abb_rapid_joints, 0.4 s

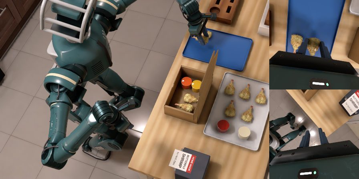R joints 94 71 -52 110 -66 108 -10, 375 -298 208, 19 32 -93, 86 -51 -1, 30. L joints 89 60 -76 104 -101 86 39, 519 297 59, 35 -2 -94, -6 -100 0, 40. Torso joints 252. Base. Camera 781 -859 1563, -27 45 -85, 93 36 -11
T_ROB_R: MoveAbsJ [94.4,71.0,-51.5,109.9,-65.6,107.6,-10.3], vmax, fine, tool0;
T_ROB_R: g_MoveTo 30.4;
T_ROB_L: MoveAbsJ [88.7,60.4,-76.1,103.9,-100.8,86.5,39.1], vmax, fine, tool0;
T_ROB_L: g_MoveTo 39.9;
Set_torso [251.8];
Set_base [0.0,0.0,0.0];

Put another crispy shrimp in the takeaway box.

T_ROB_L: MoveAbsJ [90.0,59.1,-75.4,102.8,-100.0,88.3,39.2], vmax, fine, tool0;
T_ROB_L: g_MoveTo 37.1;
